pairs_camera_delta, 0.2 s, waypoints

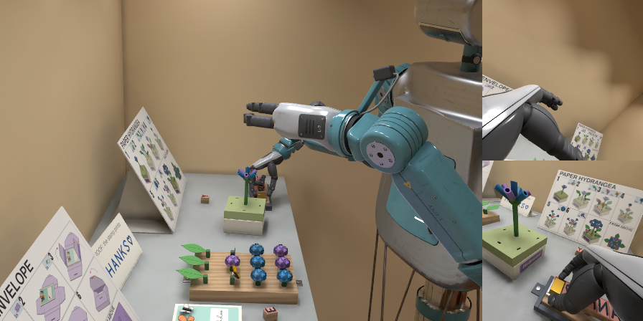R 66 102 1729, -4 99 -12, -100 -4 -2, 17, tips 15 24 124, 15 70 125, 7 43 68. L 75 -81 883, -11 -20 97, 99 0 11, 96, tips 15 12 123, 21 -106 124, 4 -106 125. Base. Camera 705, 4 -94 -32

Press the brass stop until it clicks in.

R: grip=+1 thumb thumb_x=+0 thumb_y=+0 thumb_z=+0 index index_x=+0 index_y=+1 index_z=+0 middle middle_x=-1 middle_y=+0 middle_z=+5 | L: position x=+0 y=+0 z=+0 rotation rx=-0.2 ry=-0.1 rz=+0.0 | base forward=+0 left=+0 turn_left=+0.0
